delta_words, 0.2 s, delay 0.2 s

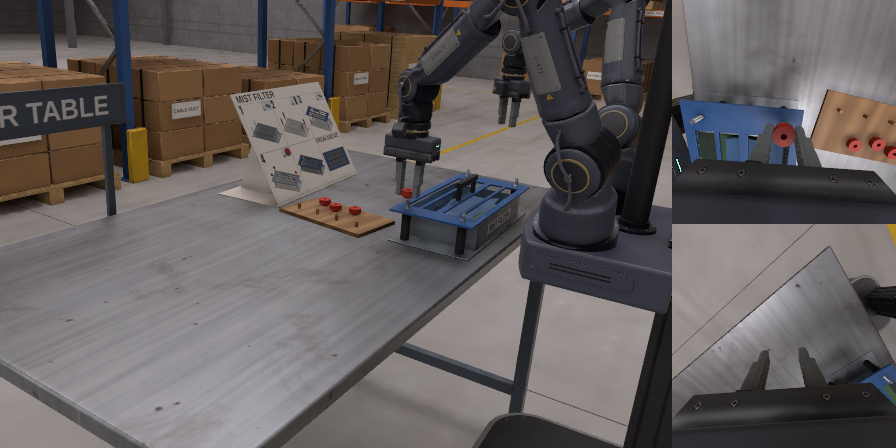R 512 298 1829, 0 100 0, 39 0 -92, 39. L 174 373 1314, -1 100 0, -85 0 53, 28. Base. Camera 491, 2 33 94, 100 -5 0

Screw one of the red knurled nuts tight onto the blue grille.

R right 0 L right 1 down 4 close 27 B500500500
